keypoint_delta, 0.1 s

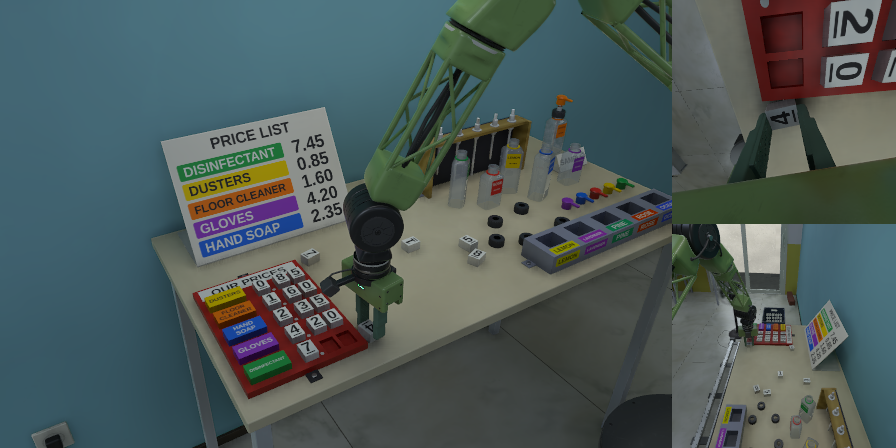R 51 705 770, 0 100 0, -62 1 78, 32. Base. Camera 1540, -1 52 85, 100 2 0

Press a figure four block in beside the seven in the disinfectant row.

R499477498480500528517500474
